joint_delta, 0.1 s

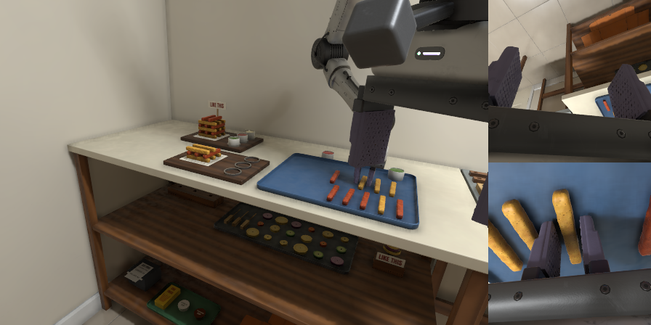R joints -15 39 -73 105 -4 -64 44, 24 -173 23, 0 0 -100, 56 -83 0, 24. L joints 29 36 -44 104 46 -100 44, 461 230 265, 0 0 -100, 0 -100 0, 94. Torso joints 671. Base. Camera 680 353 346, -42 -84 -35, -90 44 4

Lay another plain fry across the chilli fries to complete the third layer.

R500497500491500506499497 B500500500
